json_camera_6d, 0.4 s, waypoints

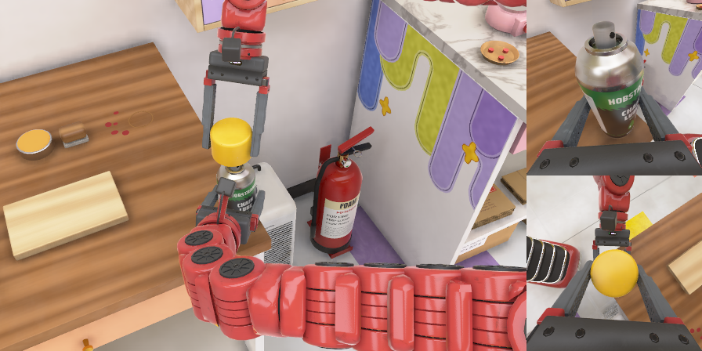R -49 -48 845, -11 94 33, -97 -17 16, 65. L -43 33 963, 16 -37 91, 98 13 -12, 66. Camera 803, 0 -66 -75
{"right": {"position": [-0.049, -0.048, 0.845], "rotation": [-0.202, 0.300, -0.932, -0.973, -0.168, 0.156], "gripper": 0.065}, "left": {"position": [-0.043, 0.033, 0.963], "rotation": [0.076, -0.918, -0.388, 0.984, 0.132, -0.118], "gripper": 0.066}}

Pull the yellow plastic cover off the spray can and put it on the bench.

{"right": {"position": [-0.082, -0.068, 0.866], "rotation": [-0.433, 0.228, -0.872, -0.866, -0.375, 0.332], "gripper": 0.055}, "left": {"position": [-0.043, 0.033, 0.962], "rotation": [0.073, -0.915, -0.396, 0.985, 0.128, -0.116], "gripper": 0.080}}
